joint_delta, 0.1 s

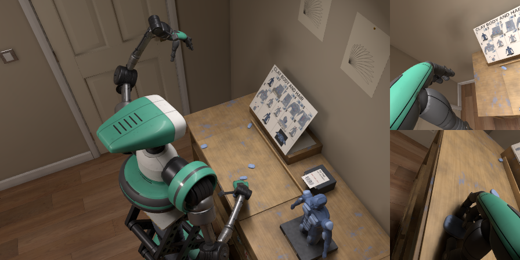R joints -15 28 -15 114 39 -56 -33, 332 -139 4, 1 0 -100, 64 77 0, 26, tips 16 18 106, 16 75 107, 6 43 74, -10 40 66, -21 39 60. L joints 106 57 -46 96 79 -115 32, 430 306 629, 0 0 -100, -100 0 0, 96, tips 15 12 123, 21 -106 124, 4 -106 125, -13 -107 122, -28 -104 102. Torso joints 331. Base. Camera -401 -818 1633, 41 54 -74, 73 -67 -9

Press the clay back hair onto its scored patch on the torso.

R501499498492501504496501t501500500i500500500m500500500r500500500l500500500 L500499499498499500499500 B500500500
